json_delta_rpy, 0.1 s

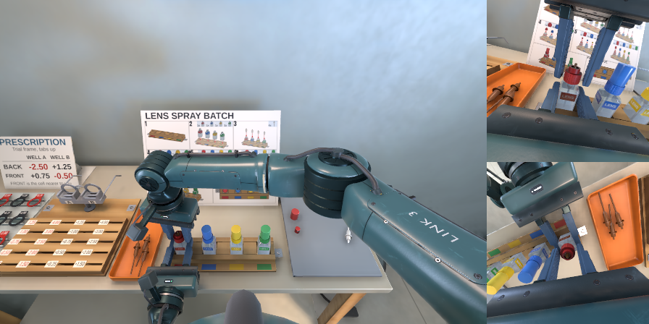R 402 157 886, -2 0 -100, 17 99 0, 33. L 402 158 850, 100 1 -8, 1 -100 0, 31. Base. Head 0 40. Camera 114 0 1363, 76 0 -64, 0 -100 0

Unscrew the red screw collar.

{"right": {"rotation": {"roll": -0.2, "pitch": 0.0, "yaw": -11.6}}, "left": {"grip": 0.19}}
